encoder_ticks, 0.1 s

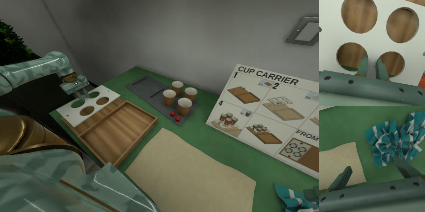R joints 86 67 -60 132 146 -134 114, 380 -283 176, 0 0 -100, 0 -100 0, 110. L joints 103 102 -100 80 134 -103 -82, 306 646 73, 0 -20 -98, -100 1 0, 19. Torso joints 250. Base. Head 34 46. Camera 170 46 486, 57 39 -72, 56 -83 0
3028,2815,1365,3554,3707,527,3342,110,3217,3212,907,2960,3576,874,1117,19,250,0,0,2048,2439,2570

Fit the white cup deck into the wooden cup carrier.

3028,2815,1365,3554,3707,527,3342,110,3213,3203,895,2944,3584,884,1097,0,250,0,0,2048,2439,2570
